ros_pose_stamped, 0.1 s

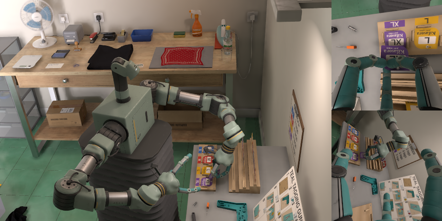R 404 -221 277, 31 93 -20, 89 -21 40, 142, tips 0 -82 147, 71 41 147, -71 41 147. L 463 8 79, -29 -19 -94, -64 76 4, 1, tips 0 9 133, 9 -4 133, -6 -3 145. Base. Camera 875 -1336 1383, -36 75 -55, 92 38 -8
right_pose: {position: {x: 0.4035, y: -0.2205, z: 0.2775}, orientation: {x: -0.519, y: -0.575, z: -0.579, w: 0.253}}
right_gripper: {position: 0.1421}
right_thumb: {thumb_x: 0.0000, thumb_y: -0.0818, thumb_z: 0.1467}
right_index: {index_x: 0.0707, index_y: 0.0408, index_z: 0.1467}
right_middle: {middle_x: -0.0707, middle_y: 0.0408, middle_z: 0.1467}
left_pose: {position: {x: 0.4626, y: 0.0084, z: 0.0786}, orientation: {x: 0.341, y: -0.923, z: 0.041, w: 0.174}}
left_gripper: {position: 0.0011}
left_thumb: {thumb_x: 0.0000, thumb_y: 0.0092, thumb_z: 0.1325}
left_index: {index_x: 0.0087, index_y: -0.0042, index_z: 0.1326}
left_middle: {middle_x: -0.0060, middle_y: -0.0030, middle_z: 0.1454}
base: {forward: 0.0000, left: 0.0000, turn_left: 0.000}

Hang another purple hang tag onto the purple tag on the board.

right_pose: {position: {x: 0.4035, y: -0.2206, z: 0.2775}, orientation: {x: -0.519, y: -0.575, z: -0.580, w: 0.253}}
left_pose: {position: {x: 0.4325, y: 0.0024, z: 0.0572}, orientation: {x: 0.316, y: -0.895, z: 0.038, w: 0.314}}
left_gripper: {position: 0.0000}
left_thumb: {thumb_x: 0.0000, thumb_y: 0.0094, thumb_z: 0.1330}
left_index: {index_x: 0.0086, index_y: -0.0049, index_z: 0.1320}
left_middle: {middle_x: -0.0028, middle_y: -0.0009, middle_z: 0.1435}
